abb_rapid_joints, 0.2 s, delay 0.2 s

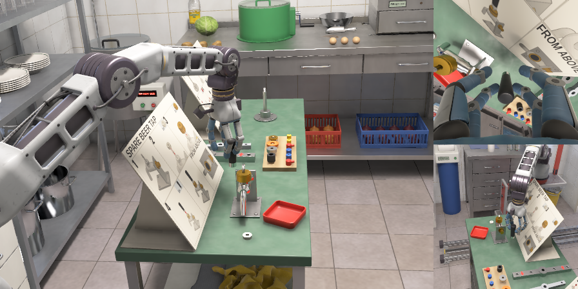R joints 33 59 45 0 76 -70, 894 -408 140, -1 1 -100, 79 61 0, 45, tips 19 -31 146, 18 31 147, -18 19 148, -18 -19 148. Torso joints 463. Camera -429 -574 754, 90 13 -41, 11 -99 -7
MoveAbsJ [32.6,59.3,44.8,0.1,76.4,-70.2], vmax, fine, tool0;
g_MoveTo 45.3;
Set_thumb [18.5,-30.5,146.5];
Set_index [18.4,30.7,146.5];
Set_middle [-18.4,19.1,148.1];
Set_ring [-18.4,-19.2,148.0];
Set_torso [463.0];

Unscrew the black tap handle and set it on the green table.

MoveAbsJ [31.4,65.1,42.2,0.5,72.9,-36.5], vmax, fine, tool0;
g_MoveTo 45.4;
Set_thumb [18.2,-30.9,147.2];
Set_index [18.4,30.8,146.4];
Set_middle [-18.4,13.2,146.4];
Set_ring [-18.4,-12.4,146.1];
